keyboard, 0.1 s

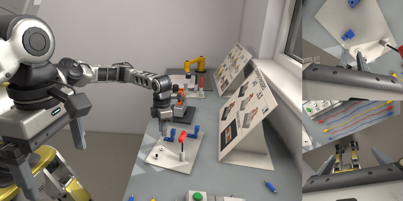R -168 249 279, 0 100 0, -30 0 -95, 110. L 28 493 732, 0 100 1, 24 1 -97, 26. Base. Camera 577, -2 43 90, 100 4 0

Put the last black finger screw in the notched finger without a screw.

L> a7 f6 s17 e4
